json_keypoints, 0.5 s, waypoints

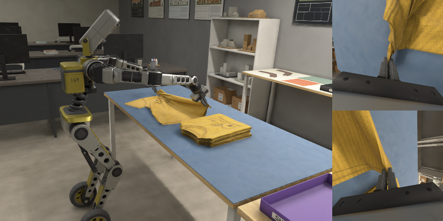R 706 -328 104, 59 0 -81, 81 0 59, 5. L 664 330 36, 47 0 -88, -88 0 -47, 3. Base. Camera -357 -1731 646, 45 83 -32, 88 -47 3
{"right": {"points": [635.5, -328.4, 201.4, 696.0, -328.4, 97.1, 716.0, -328.4, 111.6]}, "left": {"points": [607.6, 330.3, 142.1, 654.1, 330.0, 30.9, 674.8, 329.9, 42.0]}, "base": [0.0, 0.0, 0.000]}

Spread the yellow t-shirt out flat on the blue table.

{"right": {"points": [639.9, -328.2, 190.6, 703.1, -328.6, 88.1, 719.2, -328.5, 99.9]}, "left": {"points": [608.0, 330.2, 141.4, 655.1, 330.1, 30.5, 674.3, 330.0, 40.8]}}
